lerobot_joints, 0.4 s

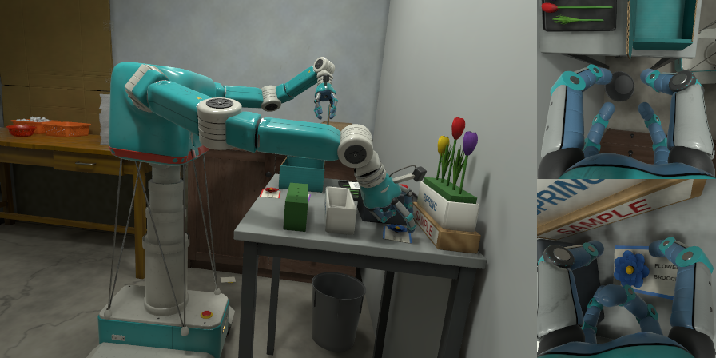R joints 61 53 -43 40 -87 55 -39, 694 -471 805, 56 26 -79, -71 -35 -61, 10, tips 0 -40 123, 39 0 123, 0 -17 79, -40 0 123. L joints 80 45 -35 70 -85 98 -96, 580 180 1021, 7 -49 -87, -76 -59 28, 45, tips 0 29 123, 29 0 123, 0 -29 123, -29 0 123. Torso joints 343. Base. Camera 444 -1220 1043, -5 98 -21, 100 7 6
{"right_j1.pos": 61.2, "right_j2.pos": 53.2, "right_j3.pos": -42.6, "right_j4.pos": 40.0, "right_j5.pos": -87.1, "right_j6.pos": 55.3, "right_j7.pos": -39.0, "right_grip.pos": 8, "right_thumb_x.pos": 0.0, "right_thumb_y.pos": -40.1, "right_thumb_z.pos": 123.0, "right_index_x.pos": 39.5, "right_index_y.pos": 0.0, "right_index_z.pos": 123.0, "right_middle_x.pos": 0.0, "right_middle_y.pos": -17.2, "right_middle_z.pos": 78.8, "right_ring_x.pos": -39.6, "right_ring_y.pos": 0.0, "right_ring_z.pos": 123.0, "left_j1.pos": 80.4, "left_j2.pos": 44.9, "left_j3.pos": -34.6, "left_j4.pos": 70.1, "left_j5.pos": -85.3, "left_j6.pos": 97.8, "left_j7.pos": -95.9, "left_grip.pos": 36, "left_thumb_x.pos": 0.0, "left_thumb_y.pos": 29.1, "left_thumb_z.pos": 123.5, "left_index_x.pos": 29.3, "left_index_y.pos": 0.0, "left_index_z.pos": 123.0, "left_middle_x.pos": 0.0, "left_middle_y.pos": -29.3, "left_middle_z.pos": 123.0, "left_ring_x.pos": -29.3, "left_ring_y.pos": 0.0, "left_ring_z.pos": 123.0, "t1.pos": 342.7, "forward.pos": 0.0, "left.pos": 0.0, "turn_left.pos": 0.0}

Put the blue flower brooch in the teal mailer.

{"right_j1.pos": 61.6, "right_j2.pos": 51.6, "right_j3.pos": -42.6, "right_j4.pos": 37.4, "right_j5.pos": -86.9, "right_j6.pos": 54.7, "right_j7.pos": -40.8, "right_grip.pos": 7, "right_thumb_x.pos": 0.0, "right_thumb_y.pos": -39.6, "right_thumb_z.pos": 123.7, "right_index_x.pos": 38.9, "right_index_y.pos": 0.0, "right_index_z.pos": 123.0, "right_middle_x.pos": 0.0, "right_middle_y.pos": -17.2, "right_middle_z.pos": 78.6, "right_ring_x.pos": -39.6, "right_ring_y.pos": 0.0, "right_ring_z.pos": 122.9, "left_j1.pos": 80.4, "left_j2.pos": 44.9, "left_j3.pos": -34.6, "left_j4.pos": 70.1, "left_j5.pos": -85.3, "left_j6.pos": 97.8, "left_j7.pos": -95.9, "left_grip.pos": 36, "left_thumb_x.pos": 0.0, "left_thumb_y.pos": 29.3, "left_thumb_z.pos": 124.0, "left_index_x.pos": 29.7, "left_index_y.pos": 0.0, "left_index_z.pos": 123.0, "left_middle_x.pos": 0.0, "left_middle_y.pos": -29.7, "left_middle_z.pos": 123.0, "left_ring_x.pos": -29.7, "left_ring_y.pos": 0.0, "left_ring_z.pos": 123.0, "t1.pos": 342.8, "forward.pos": 0.1, "left.pos": 0.0, "turn_left.pos": 0.0}
